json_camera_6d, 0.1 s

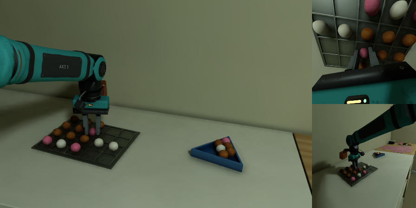R -214 89 1046, -5 91 42, -100 -3 -4, 26. Camera 558, 5 -91 -42
{"arm": {"position": [-0.214, 0.089, 1.046], "rotation": [0.026, 0.421, -0.907, -0.999, -0.031, -0.043], "gripper": 0.026}}

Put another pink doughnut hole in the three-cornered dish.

{"arm": {"position": [-0.213, 0.080, 1.042], "rotation": [0.026, 0.423, -0.906, -0.999, -0.031, -0.043], "gripper": 0.025}}
